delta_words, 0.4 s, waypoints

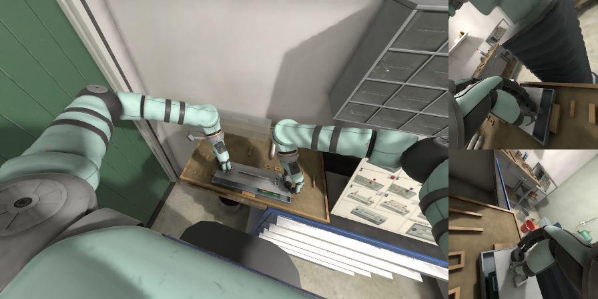R 236 514 237, -1 100 0, 38 0 -92, 31, tips 13 18 104, 20 61 105, 5 61 105. L -12 513 312, -1 100 0, -59 -1 81, 31, tips 13 -18 105, 20 -61 106, 5 -61 106. Base. Head 18 52. Camera 1560, 0 79 61, 100 0 0

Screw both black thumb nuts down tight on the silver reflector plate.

R near 1 ccw 42 tipright 1 open 1t500500500i500500500m500500500 L left 2 up 1 near 1 tipaway 1 ccw 41 tipright 1 close 1t500500500i500500500m500499500 B500500500 E500500
